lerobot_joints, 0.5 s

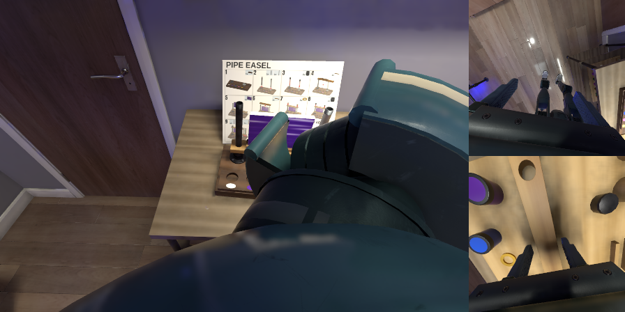R joints 133 144 -85 47 -136 88 50, -180 -723 39, 0 0 -100, 54 -84 0, 56. L joints 105 49 -85 118 -74 99 -109, 376 180 337, 0 0 -100, 0 -100 0, 110. Torso joints 498. Base. Head -56 48. Camera 73 -65 584, 37 -55 -74, -83 -56 0
{"right_j1.pos": 132.7, "right_j2.pos": 143.6, "right_j3.pos": -85.0, "right_j4.pos": 46.5, "right_j5.pos": -135.8, "right_j6.pos": 88.0, "right_j7.pos": 49.8, "right_grip.pos": 51, "left_j1.pos": 104.9, "left_j2.pos": 49.4, "left_j3.pos": -85.3, "left_j4.pos": 118.1, "left_j5.pos": -73.7, "left_j6.pos": 99.4, "left_j7.pos": -109.5, "left_grip.pos": 100, "t1.pos": 497.7, "forward.pos": 0.0, "left.pos": 0.0, "turn_left.pos": 0.0, "pan.pos": -55.9, "tilt.pos": 48.2}

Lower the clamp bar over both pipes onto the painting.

{"right_j1.pos": 133.5, "right_j2.pos": 143.5, "right_j3.pos": -86.0, "right_j4.pos": 44.9, "right_j5.pos": -136.0, "right_j6.pos": 86.1, "right_j7.pos": 49.3, "right_grip.pos": 51, "left_j1.pos": 104.9, "left_j2.pos": 49.4, "left_j3.pos": -85.3, "left_j4.pos": 118.1, "left_j5.pos": -73.7, "left_j6.pos": 99.4, "left_j7.pos": -109.5, "left_grip.pos": 100, "t1.pos": 497.7, "forward.pos": 0.0, "left.pos": 0.0, "turn_left.pos": 0.0, "pan.pos": -55.9, "tilt.pos": 48.2}
